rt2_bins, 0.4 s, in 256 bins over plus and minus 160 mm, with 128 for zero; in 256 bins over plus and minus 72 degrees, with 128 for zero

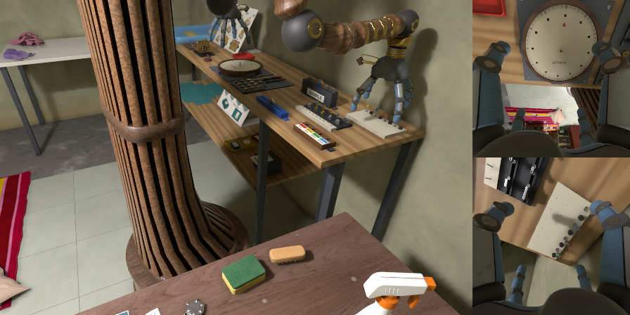R 641 -418 988, 0 0 -100, 89 -45 0, 189, tips 0 -103 179, 106 0 179, 0 106 179, -106 0 180. L 550 461 1071, 0 0 -100, 64 -77 0, 195, tips 0 110 179, 110 0 179, 0 -110 179, -110 0 179. Base. Camera -394 -981 1447, 47 69 -55, 82 -57 0

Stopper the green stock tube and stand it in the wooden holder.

0 131 120 127 128 128 154 45 128 132 127 117 128 128 128 116 128 139 128 128 128 128 128 128 128 128 0 128 128 128 128 128 128 128 128 128 128 128 128 128 128 128
